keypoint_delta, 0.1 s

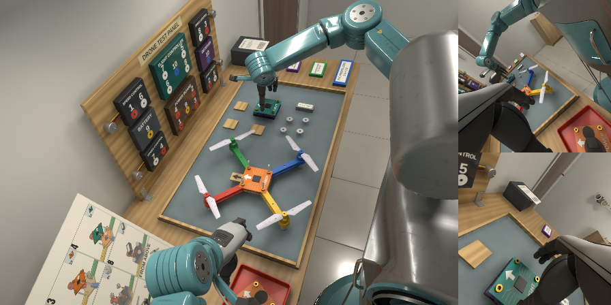R 54 701 853, 0 100 0, 38 0 92, 91, tips 15 -6 124, 21 100 125, 4 99 125. L -55 595 238, 0 100 0, -40 0 -92, 96, tips 15 12 123, 21 -104 125, 4 -106 125. Base. Camera 778, -8 75 66, 99 11 0

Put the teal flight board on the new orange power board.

R499523497501503503501499503t500501500i500500500m500500500 L500500500t500500500i500499500m500501500 B500500500
